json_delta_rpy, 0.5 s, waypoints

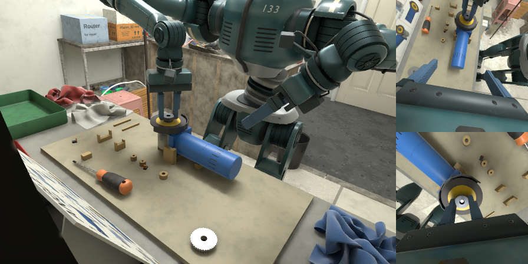R 387 -61 127, 0 0 -100, 85 -53 0, 29. L 378 203 216, 0 -64 -76, -100 0 0, 110. Base. Camera 875 405 438, -71 -52 -47, -62 78 7

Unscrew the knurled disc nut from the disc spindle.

{"right": {"position": {"x": 0.5, "y": -0.9, "z": -0.1}, "rotation": {"roll": 0.0, "pitch": -0.1, "yaw": 61.9}, "grip": 0.00}, "left": {"position": {"x": 0.1, "y": -0.1, "z": 0.1}}, "base": {"forward": -0.2, "left": -0.2, "turn_left": 0.0}}
